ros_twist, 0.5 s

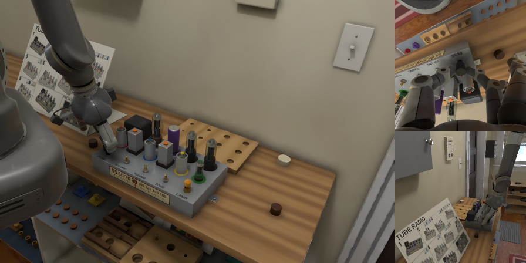R 370 261 90, 25 3 -97, 8 100 5, 20, tips 0 -22 175, 30 109 168, 0 21 177, -30 108 168. Base. Camera 53 -463 610, 57 63 -52, 77 -63 7

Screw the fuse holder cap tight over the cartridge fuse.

twist: {linear: {x: -0.001, y: 0.003, z: 0.000}, angular: {x: 0.01, y: 0.00, z: -0.74}}
gripper: {position: 0.005}
thumb: {thumb_x: 0.000, thumb_y: -0.005, thumb_z: 0.001}
index: {index_x: 0.000, index_y: -0.019, index_z: 0.011}
middle: {middle_x: 0.000, middle_y: 0.006, middle_z: 0.003}
ring: {ring_x: 0.000, ring_y: -0.016, ring_z: 0.009}
cmd_vel: {linear: {x: 0.000, y: 0.000}, angular: {z: 0.000}}
